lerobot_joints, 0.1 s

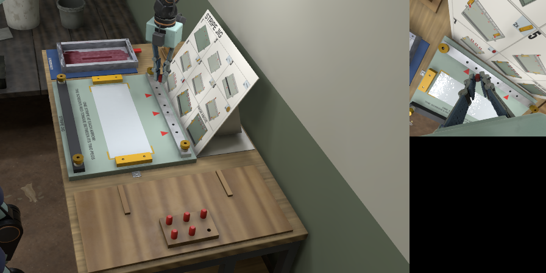R joints -36 60 -27 66 26 60 137, 617 231 111, 0 -1 -100, 78 -63 0, 14. Torso joints 428. Base. Camera 241 -1023 943, 32 71 -63, 94 -32 12
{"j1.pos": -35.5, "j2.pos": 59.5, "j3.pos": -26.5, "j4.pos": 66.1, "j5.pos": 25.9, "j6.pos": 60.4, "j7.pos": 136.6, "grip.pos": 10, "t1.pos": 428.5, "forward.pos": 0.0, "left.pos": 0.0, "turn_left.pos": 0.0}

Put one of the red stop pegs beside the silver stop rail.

{"j1.pos": -37.0, "j2.pos": 62.5, "j3.pos": -26.1, "j4.pos": 61.7, "j5.pos": 26.3, "j6.pos": 61.3, "j7.pos": 139.8, "grip.pos": 0, "t1.pos": 428.4, "forward.pos": 0.0, "left.pos": 0.0, "turn_left.pos": 0.0}
